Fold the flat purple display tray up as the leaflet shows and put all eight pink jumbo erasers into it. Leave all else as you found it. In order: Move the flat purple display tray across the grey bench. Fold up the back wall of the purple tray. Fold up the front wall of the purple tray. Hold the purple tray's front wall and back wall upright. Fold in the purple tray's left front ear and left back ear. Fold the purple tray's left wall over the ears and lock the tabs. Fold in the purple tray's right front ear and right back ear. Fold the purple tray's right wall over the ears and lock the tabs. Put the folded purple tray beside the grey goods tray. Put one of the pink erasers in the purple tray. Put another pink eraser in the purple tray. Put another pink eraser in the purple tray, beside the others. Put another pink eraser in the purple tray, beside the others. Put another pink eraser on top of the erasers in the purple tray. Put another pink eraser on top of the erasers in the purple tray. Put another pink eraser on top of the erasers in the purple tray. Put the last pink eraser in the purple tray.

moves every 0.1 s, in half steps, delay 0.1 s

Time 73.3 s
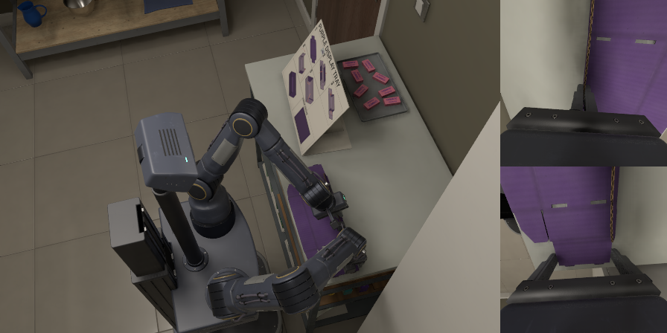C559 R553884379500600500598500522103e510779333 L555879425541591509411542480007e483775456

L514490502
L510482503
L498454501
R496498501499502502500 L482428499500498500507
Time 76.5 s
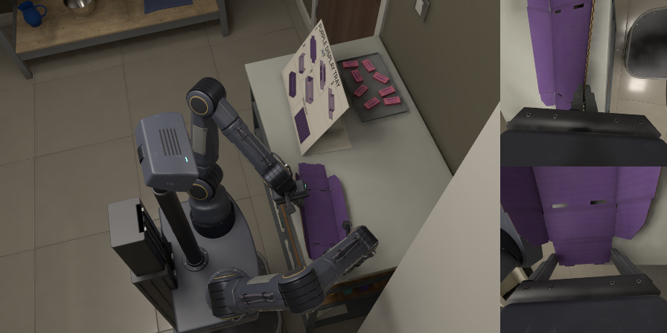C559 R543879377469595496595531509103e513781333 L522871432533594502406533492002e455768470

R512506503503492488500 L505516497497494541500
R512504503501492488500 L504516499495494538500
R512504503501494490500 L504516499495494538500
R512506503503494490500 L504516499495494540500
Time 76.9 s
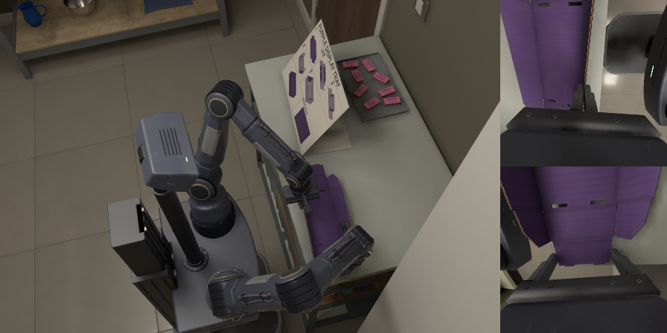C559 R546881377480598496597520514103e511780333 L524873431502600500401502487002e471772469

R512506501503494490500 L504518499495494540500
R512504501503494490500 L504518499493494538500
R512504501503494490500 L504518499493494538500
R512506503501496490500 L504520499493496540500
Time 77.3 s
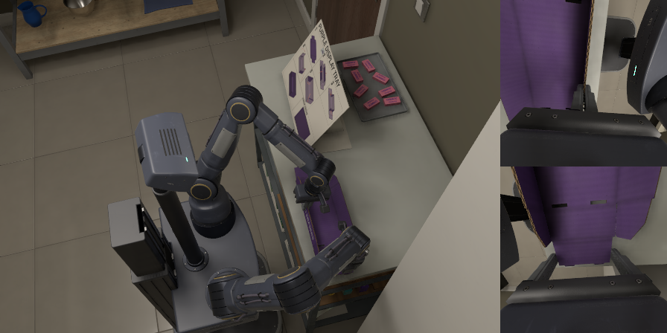C559 R549882378490599498598511519103e510779332 L526876431475597495405474483002e485779469

R513506504501496490500 L504520499493496540500
R513506504503496490500 L504520499493496538500
R512504503502496492510 L502518501494496536500
R508502502 L498512499496498522500
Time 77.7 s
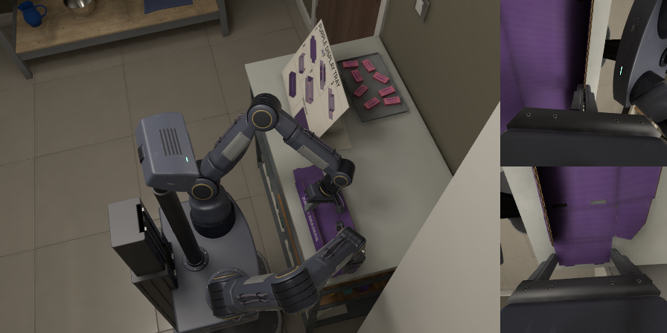C559 R552884379500600500597500523103e509779332 L528880431450586488416448481002e499790468

R504500501500500500500
L494508500499502502500
hold
hold
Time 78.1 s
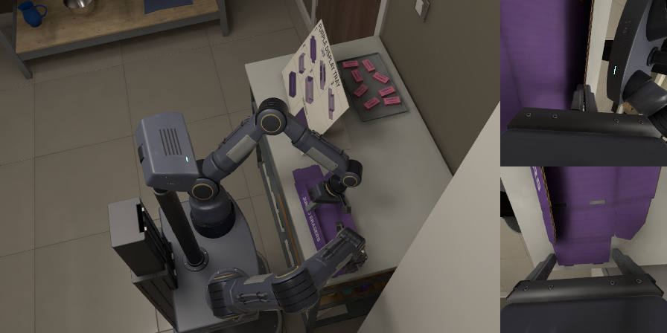C559 R553884379500600500597500524110e510779332 L528880431444582486420442482002e500792468

R498494501
R497472503
R497448512499502502500
R501436538498502508500
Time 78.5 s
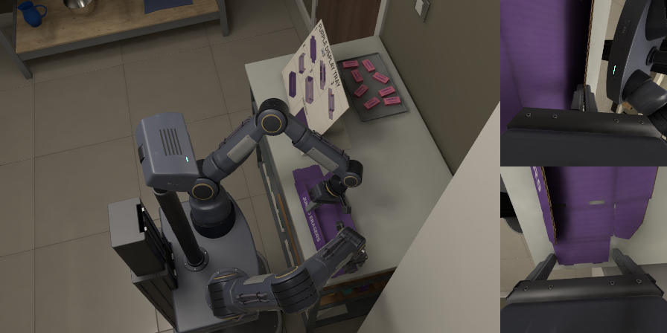C559 R553880379500600500597500523110e507777332 L528880431444581486421442482002e500792468

R508440565497500516500
R512452587496500522500
R513468591493500523500
R509498576494500519500
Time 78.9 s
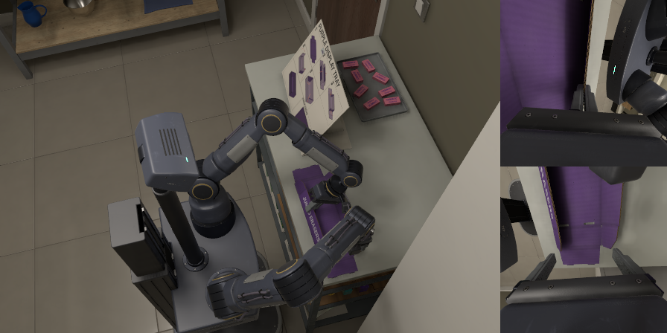C559 R555869394488599497597512522110e516782343 L528880431444582486421442482002e500792468

R503524549499500512500
R488530519498500506500
R474526503500500500500
R474522495504500485500
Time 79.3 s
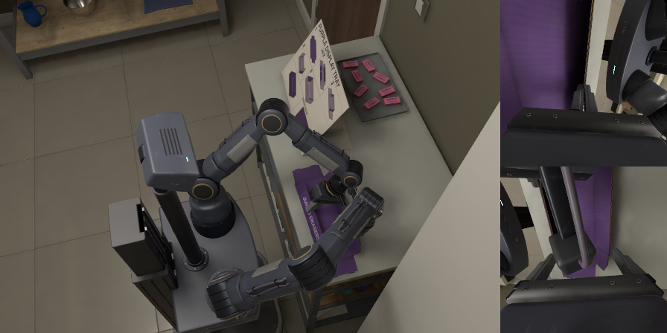C559 R554873402480598494595521522110e521786348 L528880431444581486421442482002e500792468

R483522495508500473500
R488518497506500473500
R490514499504500478500 L496506499501498496500
R492512498 L496506499505498483500
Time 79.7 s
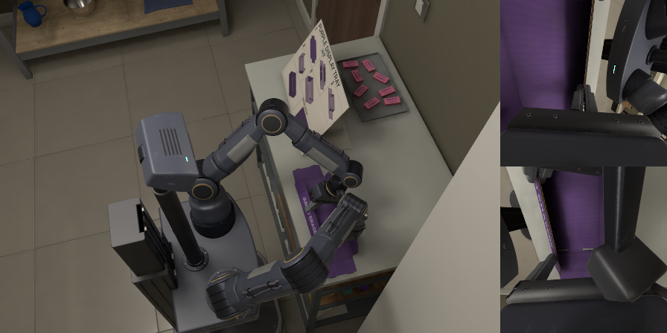C559 R551876402495600498597506522110e515781345 L528880431443581487421442482002e500792468

R490510497 L494504498508500467500
R490510497 L494504498510500459500
R490510497 L494506498510500459500
R492508498 L494506498510500459500
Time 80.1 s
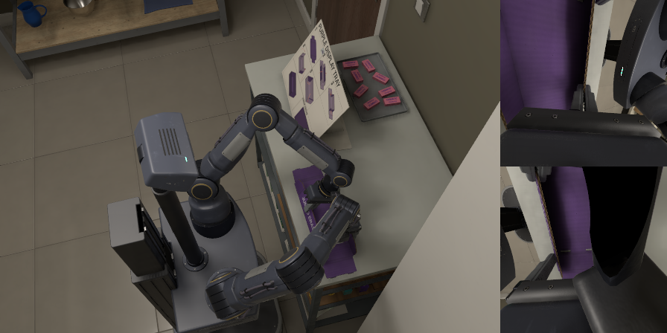C559 R549877401498600499597502522110e513780344 L527879431462592491410461480002e490783468

R492508498 L494506498510500459520
L496508499507500469500
R501506498 L498508499504500480500
hold
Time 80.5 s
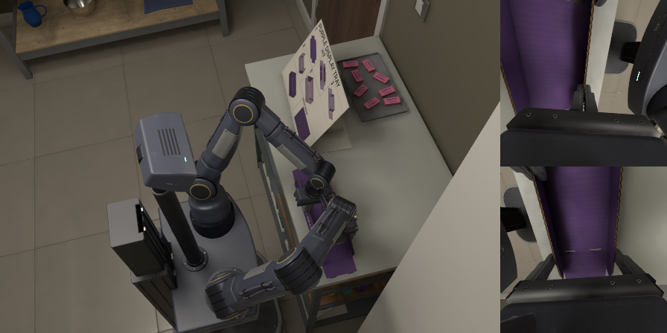C559 R547877401498600499597502522110e512779344 L526879430485599496404484478002e481776468

R504506499 L502508501502500494500
R501502498501498496500
hold
hold
